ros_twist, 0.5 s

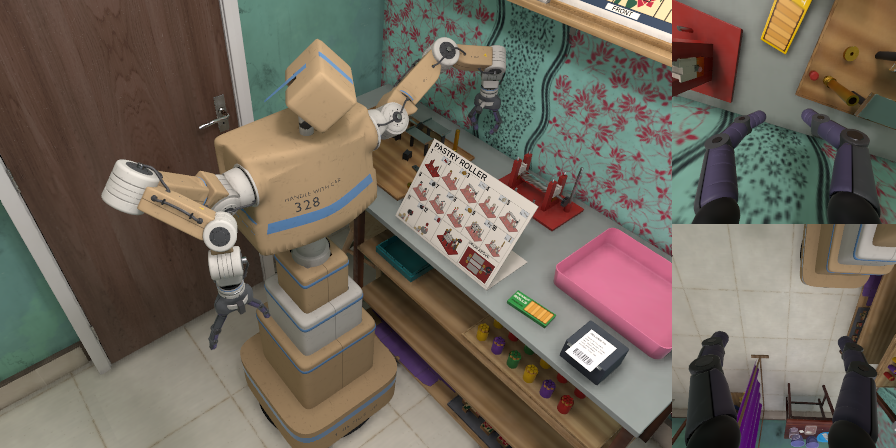R 273 -383 229, 0 0 -100, 0 100 0, 126, tips 0 -74 146, 0 74 147. L 1 778 169, 2 6 -100, -93 -37 -4, 41, tips 0 29 146, 0 -29 147. Base. Camera 1063 -664 1345, -58 42 -69, 60 80 -2

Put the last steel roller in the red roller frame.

right_twist: {linear: {x: -0.003, y: 0.000, z: 0.001}, angular: {x: 0.00, y: 0.00, z: 0.00}}
right_gripper: {position: 0.126}
right_thumb: {thumb_x: 0.000, thumb_y: 0.000, thumb_z: 0.000}
right_index: {index_x: 0.000, index_y: 0.000, index_z: 0.000}
left_twist: {linear: {x: -0.002, y: -0.001, z: -0.001}, angular: {x: 0.00, y: 0.00, z: 0.00}}
left_gripper: {position: 0.042}
left_thumb: {thumb_x: 0.000, thumb_y: 0.000, thumb_z: 0.000}
left_index: {index_x: 0.000, index_y: 0.000, index_z: 0.000}
cmd_vel: {linear: {x: -0.271, y: -0.032}, angular: {z: 0.002}}
